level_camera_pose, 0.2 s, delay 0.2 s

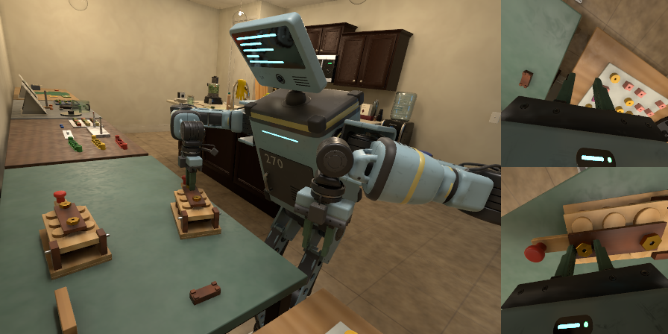R -188 406 946, 0 100 0, 49 0 -87, 34. L 180 340 516, 0 100 0, 83 0 -56, 34. Base. Camera 512, 3 31 95, 100 -10 0
R453601486500600500549500413034 L545585379500600500583500444034 B500500500

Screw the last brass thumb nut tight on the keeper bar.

R452590489500600500549500413080 L545585379500600500583500444080
